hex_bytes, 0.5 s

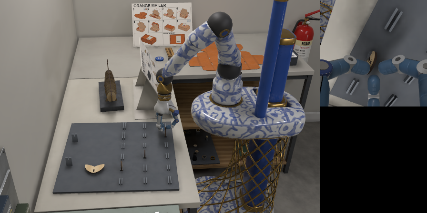R 28 979 1374, 1 99 -13, -100 1 -5, 15, tips 0 -15 133, 14 8 132, -13 8 133. Base. Camera 1030, 0 53 85, 100 -1 0

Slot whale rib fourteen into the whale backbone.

7F37F6863800800800FFF80083F7DD7B27C87DD8567D17D2800800800
